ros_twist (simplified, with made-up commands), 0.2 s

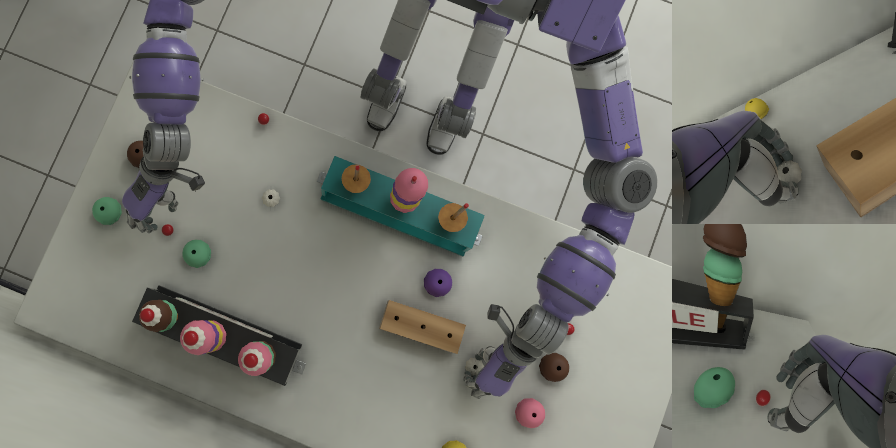R 628 -392 811, 9 15 -99, 86 -51 0, 36, tips 15 21 124, 24 72 125, 6 72 125, -10 40 66. L 674 305 757, 0 -17 -98, -100 0 0, 27, tips 15 -25 124, 24 -66 126, 6 -68 125, -10 -40 64. Base. Camera 695 16 2256, -12 -5 -99, -37 93 0

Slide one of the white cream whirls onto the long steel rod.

right_twist: {linear: {x: 0.000, y: 0.000, z: 0.000}, angular: {x: 0.00, y: 0.00, z: 0.00}}
right_gripper: {position: 0.036}
right_thumb: {thumb_x: 0.000, thumb_y: 0.000, thumb_z: 0.000}
right_index: {index_x: 0.000, index_y: 0.000, index_z: 0.000}
right_middle: {middle_x: 0.000, middle_y: 0.000, middle_z: 0.000}
right_ring: {ring_x: 0.000, ring_y: 0.000, ring_z: 0.000}
left_twist: {linear: {x: -0.028, y: -0.030, z: 0.154}, angular: {x: 0.01, y: 0.00, z: -0.10}}
left_gripper: {position: 0.012}
left_thumb: {thumb_x: 0.000, thumb_y: 0.000, thumb_z: 0.000}
left_index: {index_x: 0.000, index_y: 0.000, index_z: 0.000}
left_middle: {middle_x: 0.000, middle_y: 0.006, middle_z: 0.001}
left_ring: {ring_x: 0.000, ring_y: 0.000, ring_z: -0.014}
cmd_vel: {linear: {x: 0.000, y: 0.000}, angular: {z: 0.00}}
